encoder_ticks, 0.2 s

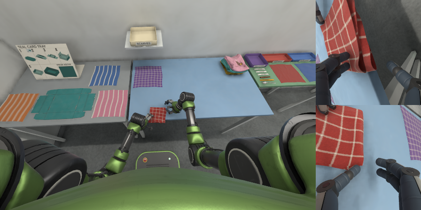R joints -1 2 94 24 -105 -12, 523 -98 789, 47 51 -72, 84 -1 54, 30, tips 0 -24 146, 12 23 146, -12 23 146. L joints -23 -14 105 0 -91 -13, 423 54 746, 53 -38 -76, -61 44 -65, 72, tips 0 45 146, 12 -44 147, -12 -44 147. Torso joints 621. Base. Camera 95 -3 1608, 48 -2 -88, -4 -100 0
2033,2074,3116,2325,848,1908,30,0,-24,146,12,23,146,-12,23,146,1787,1892,3246,2049,1013,1901,72,0,45,146,12,-44,147,-12,-44,147,621,0,0,2048

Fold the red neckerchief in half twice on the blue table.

2034,2080,3106,2323,853,1905,34,0,-29,147,12,23,146,-12,22,147,1787,1896,3241,2049,1007,1902,69,0,45,146,12,-41,147,-12,-41,147,620,0,0,2048
